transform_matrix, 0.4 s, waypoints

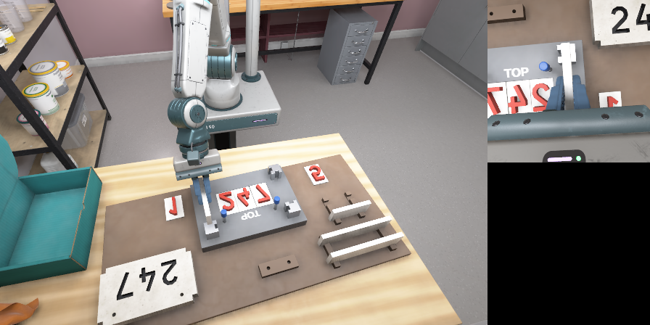R 566 -118 128, 47 3 -88, 8 -100 1, 11. Base. Camera 953 -95 702, -64 13 -76, 20 98 0
matrix: 0.882 0.076 0.466 0.566 0.070 -0.997 0.029 -0.118 0.467 0.007 -0.884 0.128; gripper: 0.011
base: 0.000 0.000 0.000

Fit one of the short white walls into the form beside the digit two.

matrix: 0.881 0.077 0.466 0.561 0.071 -0.997 0.029 -0.118 0.467 0.007 -0.884 0.125; gripper: 0.000
